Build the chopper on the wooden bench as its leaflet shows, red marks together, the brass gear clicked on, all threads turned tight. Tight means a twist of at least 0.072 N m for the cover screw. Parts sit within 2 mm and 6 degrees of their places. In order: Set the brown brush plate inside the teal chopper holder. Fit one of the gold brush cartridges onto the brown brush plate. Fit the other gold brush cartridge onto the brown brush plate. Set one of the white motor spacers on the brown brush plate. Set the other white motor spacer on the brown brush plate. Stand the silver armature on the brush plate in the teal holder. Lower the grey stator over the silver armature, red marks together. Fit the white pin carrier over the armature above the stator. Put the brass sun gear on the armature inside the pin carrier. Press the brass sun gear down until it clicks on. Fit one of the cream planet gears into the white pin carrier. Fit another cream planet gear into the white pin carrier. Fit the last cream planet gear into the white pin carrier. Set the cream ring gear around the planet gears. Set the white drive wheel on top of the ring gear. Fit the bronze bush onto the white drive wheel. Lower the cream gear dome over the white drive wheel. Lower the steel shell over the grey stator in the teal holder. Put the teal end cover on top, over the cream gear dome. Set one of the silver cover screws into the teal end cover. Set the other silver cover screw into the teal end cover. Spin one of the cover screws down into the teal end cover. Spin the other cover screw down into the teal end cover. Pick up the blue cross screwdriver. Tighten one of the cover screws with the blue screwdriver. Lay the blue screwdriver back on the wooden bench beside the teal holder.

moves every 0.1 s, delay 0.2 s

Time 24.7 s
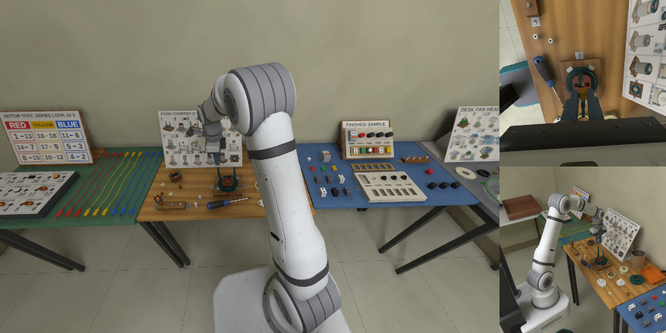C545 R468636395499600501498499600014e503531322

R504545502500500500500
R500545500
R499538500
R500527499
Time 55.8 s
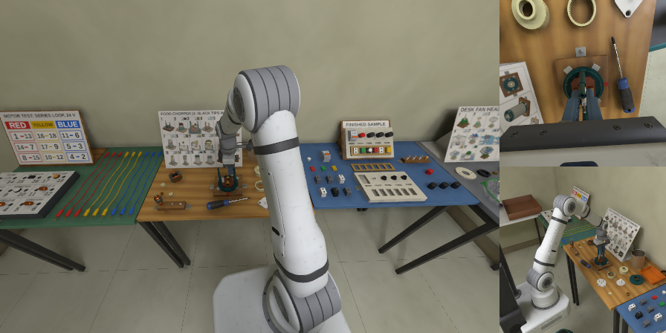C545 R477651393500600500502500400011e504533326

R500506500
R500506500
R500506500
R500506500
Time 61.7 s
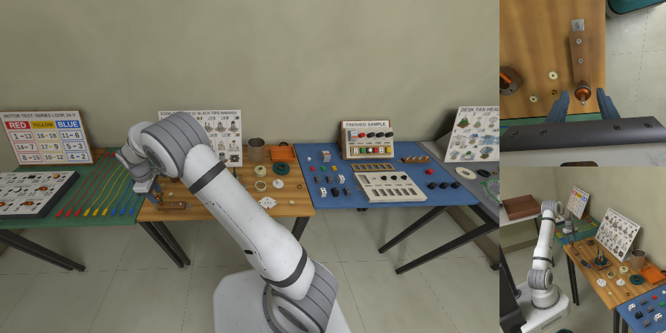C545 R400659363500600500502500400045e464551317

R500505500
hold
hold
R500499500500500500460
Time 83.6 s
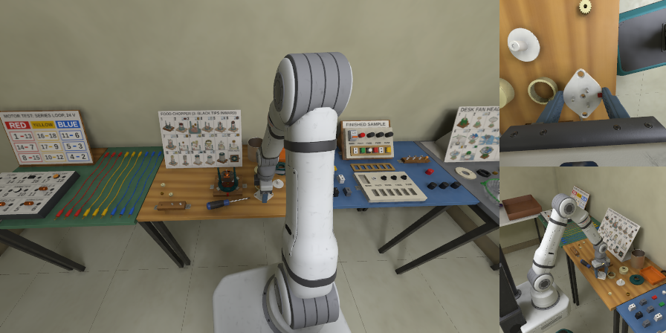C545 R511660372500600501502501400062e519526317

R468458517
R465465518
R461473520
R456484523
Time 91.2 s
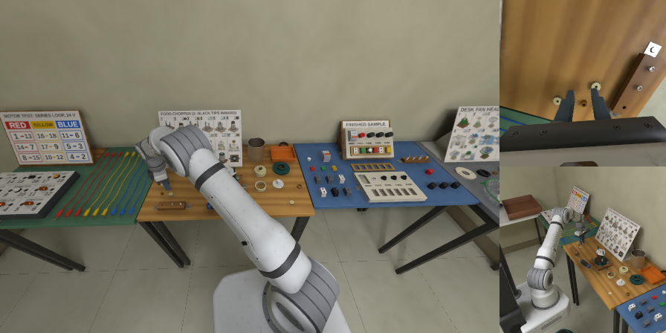C545 R399669385500600500550500413027e460568330

R491514496500493501500
R498511499
hold
hold
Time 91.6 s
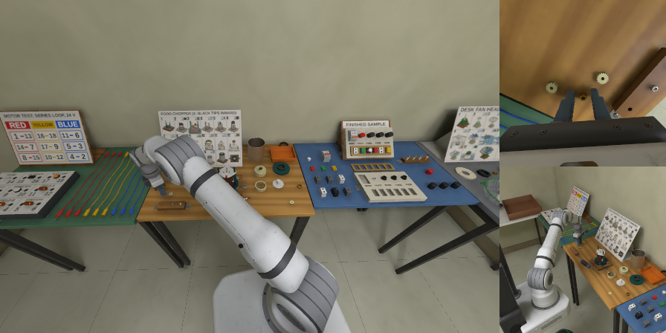C545 R394676383499600500562501421027e457573330

R500500500500500500473
hold
hold
hold
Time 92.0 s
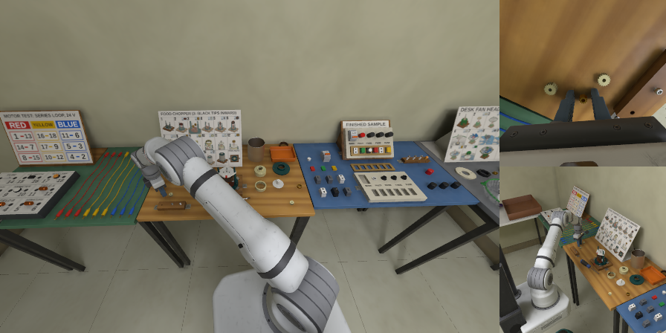C545 R394676383499600500562501421023e457573330

hold
hold
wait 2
R501491500
R505481501500499499500
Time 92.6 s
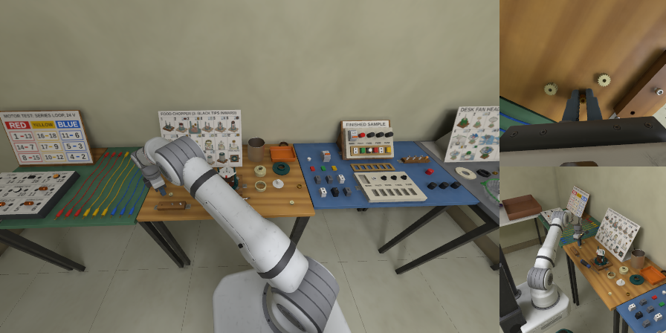C545 R394676383499600500562501421011e457573330

R516472502500495499500
R528470504499490500500
R538471506499487500500
R543474506500486500500
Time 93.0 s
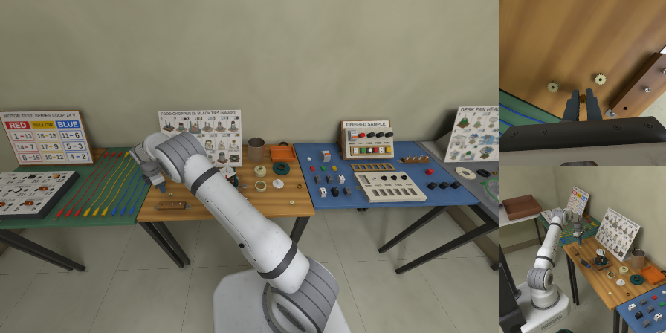C545 R398668384500600500565500424011e462564329

R545476506500485499500
R545477507500485499500
R545477507500485499500
R545477507500485500500
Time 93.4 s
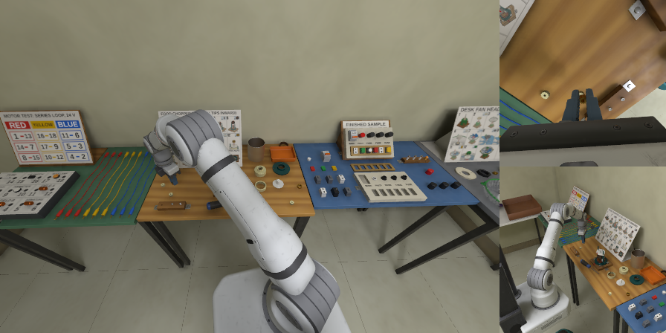C545 R416657386499600500580500440011e474550328

R545477506500485500500
R545477507500485499500
R545477507500485499500
R545478507500485499500
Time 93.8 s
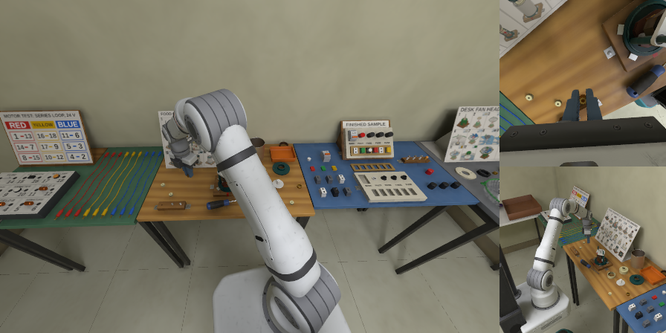C545 R435648389499600500591501459011e486540325

R543482506500485499500
R541486506500486499500
R542491506500486500500
R543495507500486500500
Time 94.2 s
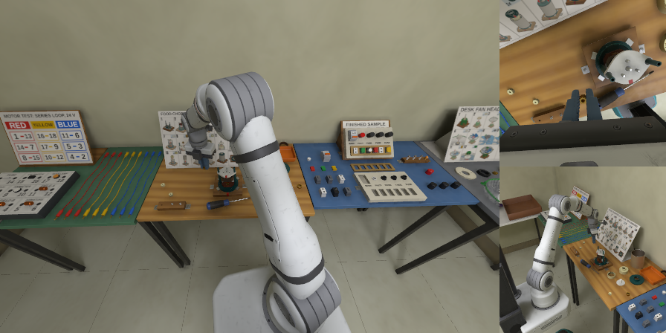C545 R454639391500600500598500480011e497533322

R536505506500488500500
R526513504500491499500
R514517502500495499500
R505515501
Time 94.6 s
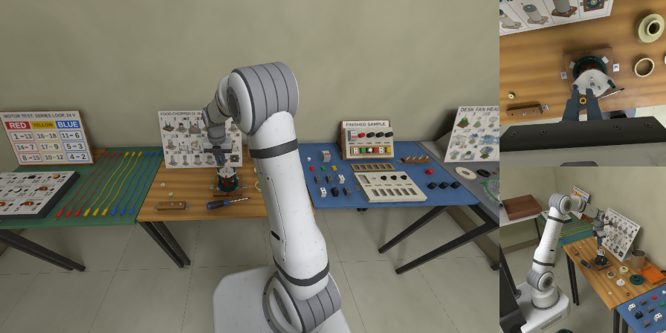C545 R470639394499600500600501498011e503531322

R500508500
hold
R500500499
hold
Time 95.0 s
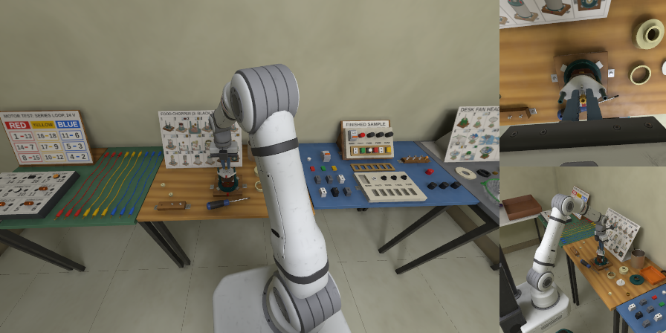C545 R472644394500600500600500501011e503532324

hold
R500500500
R500501500499499501500
R500502500
R500503500
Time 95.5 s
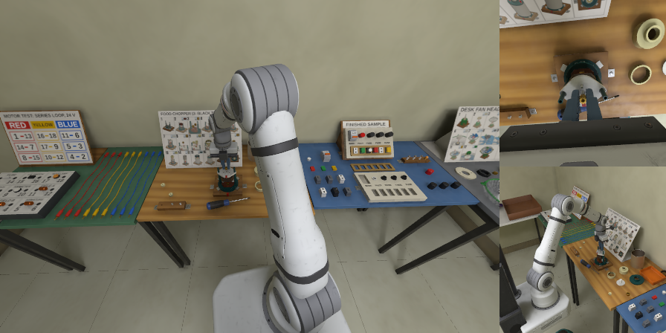C545 R472644394500600500600500501011e503532324

R500503500
R500503500
R500503500
R500503500
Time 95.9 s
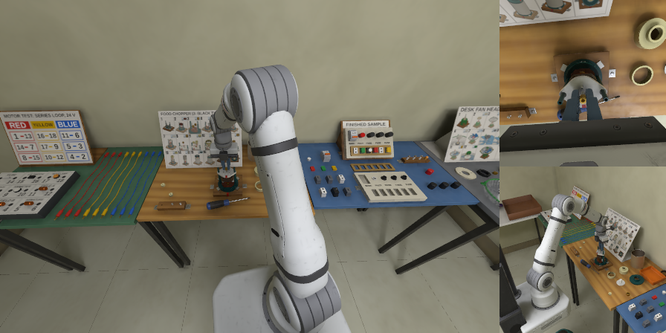C545 R472646394499600499600501502011e503533325

R500503500
R500504500
R500505499
R500504499
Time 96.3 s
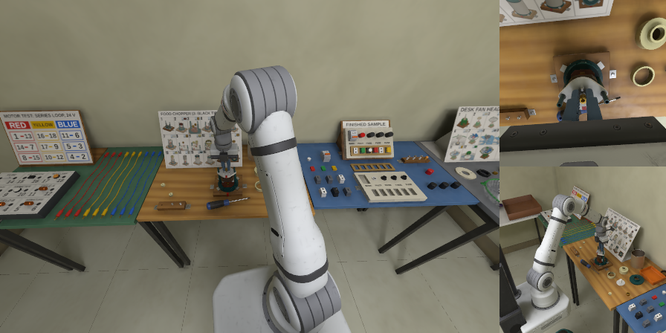C545 R472647394499600499600501502011e503534326

R500502500
hold
hold
R500500500
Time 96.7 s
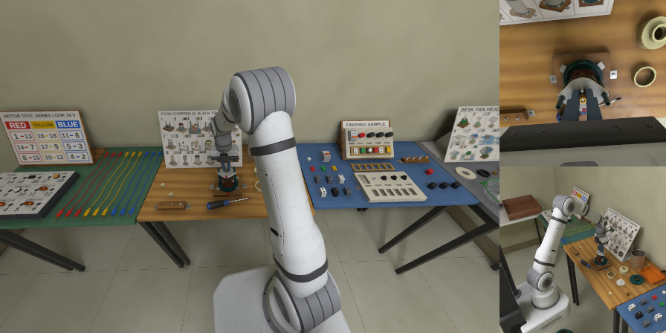C545 R472648394499600499600501502011e502534326

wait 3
R500500500500500500510
R500500500500500500506
hold
hold
R500498500
R500493500
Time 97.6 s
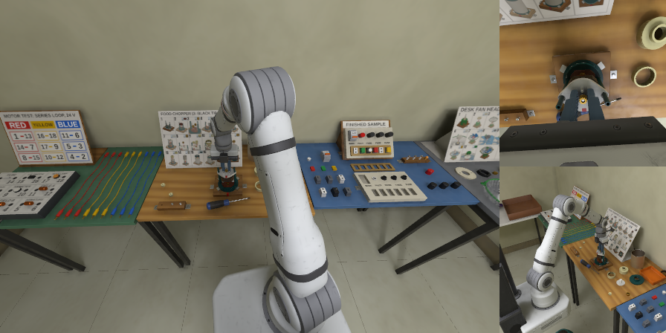C545 R472648394499600499600501502017e502534326

R500490498500500499500
R501490496501500499500
R500493495
hold
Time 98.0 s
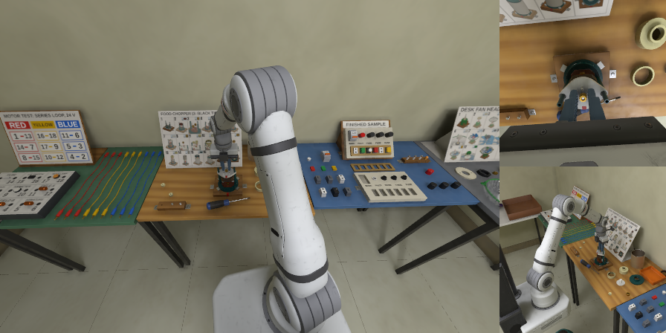C545 R472646394500600499600500502017e503532324

hold
R500500500500500500484
hold
hold
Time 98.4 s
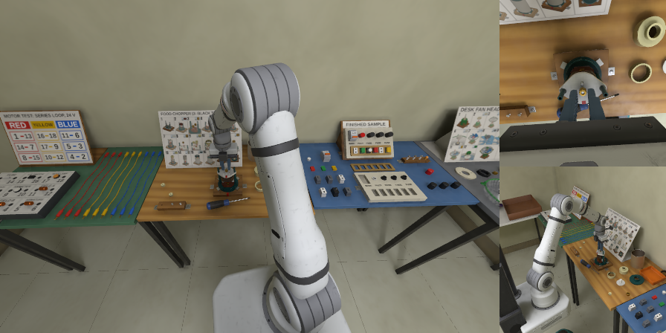C545 R472644393500600500600500502017e503532323

hold
hold
hold
hold
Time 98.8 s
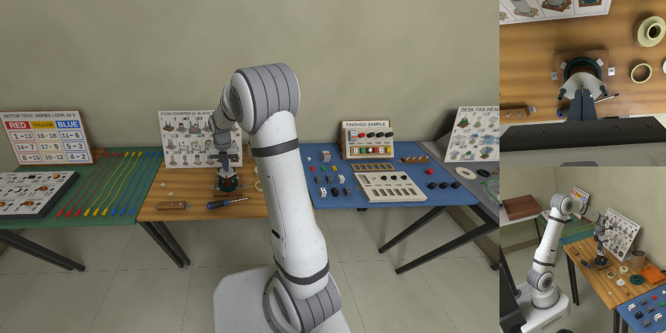C545 R472644393500600500600500502000e503532323

R501502500
R501505500
R500506500
R500505500
R500505499
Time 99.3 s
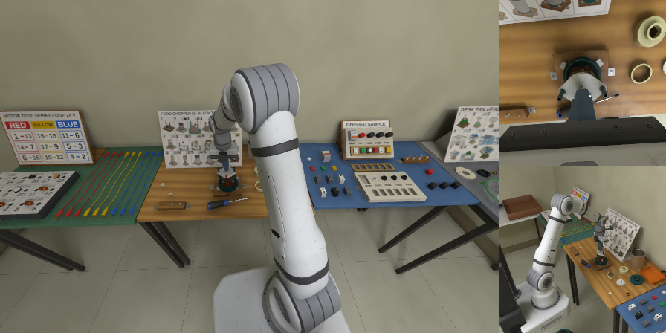C545 R472646393500600500600500502000e503532324

R500507500
hold
hold
hold
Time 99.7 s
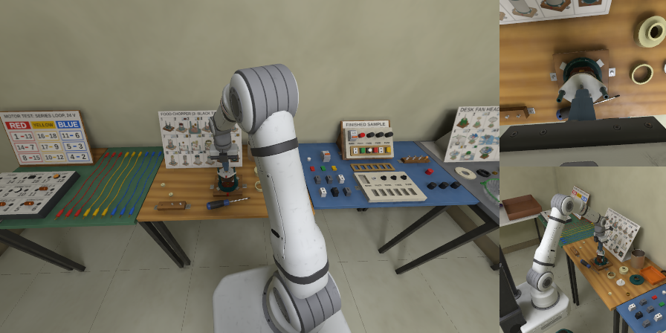C545 R472646393500600501600500502000e503532324

R500497499
R498488499
R490479500
R479477499
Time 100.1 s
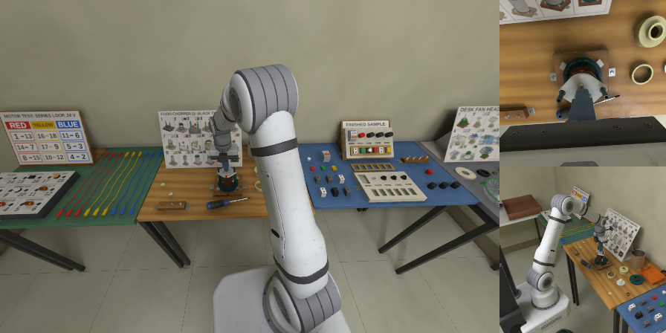C545 R472645392500600500600500502000e503532323

R464487499
R451498499500500500533
R446508499
R446515499
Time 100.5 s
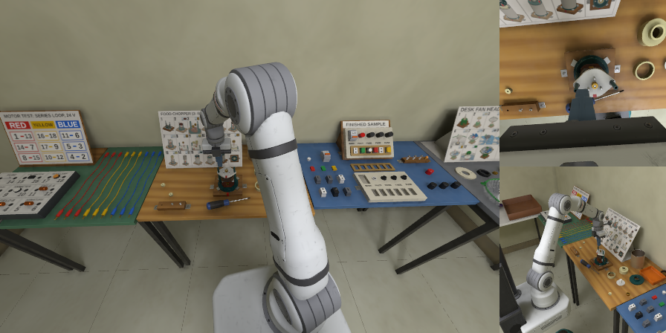C545 R461638393500600500600500502000e497533322

R448521499
R450525499499500501500
R450526499
R450526500
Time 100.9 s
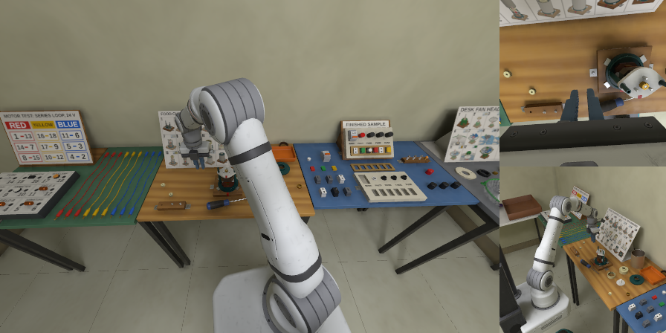C545 R438645392500600500600500502023e485542327

R450526499
R452526499
R458524499
R465521500
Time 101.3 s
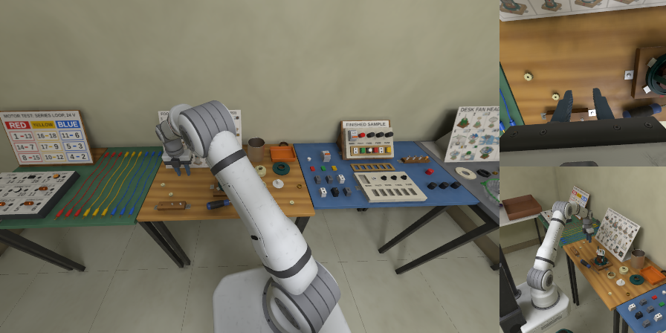C545 R418656392500600499600500502033e471556331

R477516500
R487512500
R494507500
hold
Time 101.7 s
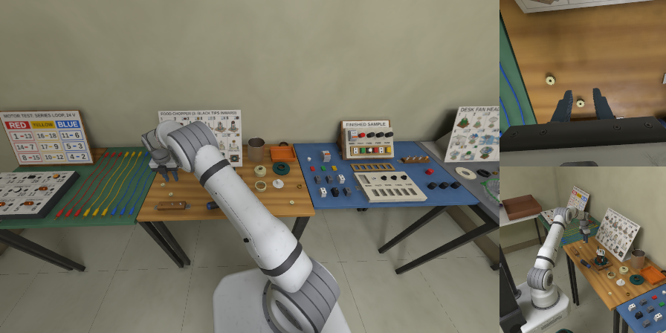C545 R405664392500600499600500502033e464566333

hold
R501499500
hold
hold
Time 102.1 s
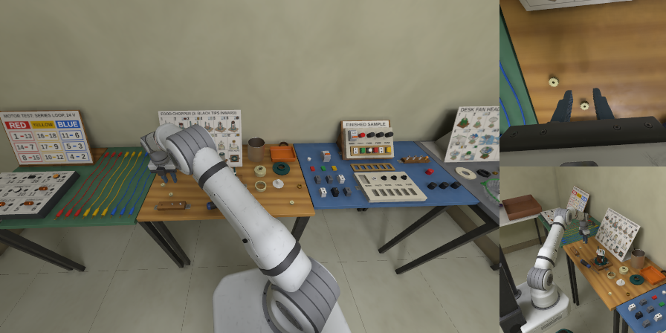C545 R404666392500600499600500502033e464567333

R500503494500499500500
R500507488500497500500
R501511481501494500500
R501514477501493500500
R501516477500493500500
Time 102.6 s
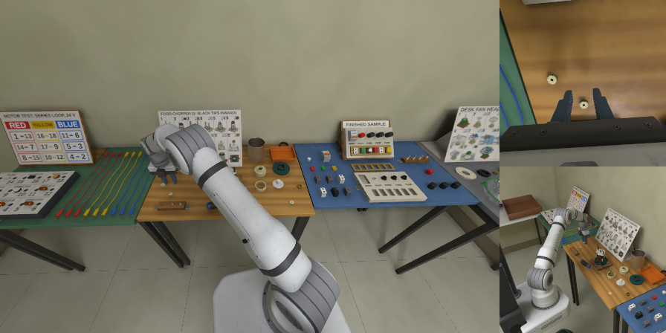C545 R404668389500600500600500505033e463565331

R500515482500494500500
R500513490
R501510496
R501506499
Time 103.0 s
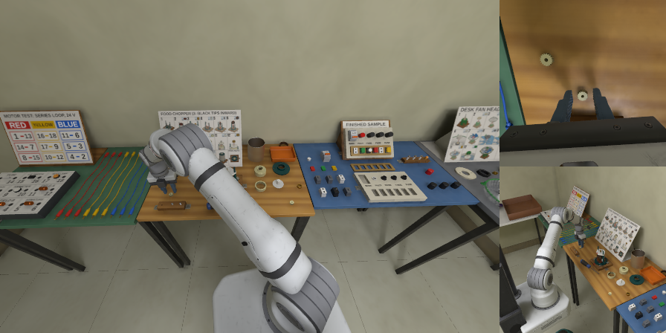C545 R404674381500600500599500514033e462564329

R500502500
hold
R500500500500500500467
hold
